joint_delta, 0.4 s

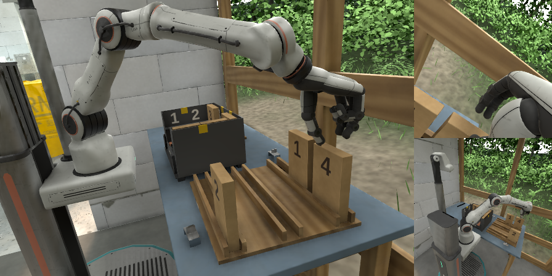R joints 43 37 69 30 51 -79, 707 -433 244, 16 -1 -99, 99 -4 16, 43, tips 22 34 176, 34 98 178, 9 99 178, -14 57 94, -31 56 85. Torso joints 470. Base. Camera 264 -945 475, 22 92 -32, 96 -26 -11

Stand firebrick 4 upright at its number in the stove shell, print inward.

R500512502507494495499t500500500i500500500r500501499l500500500 B500500500
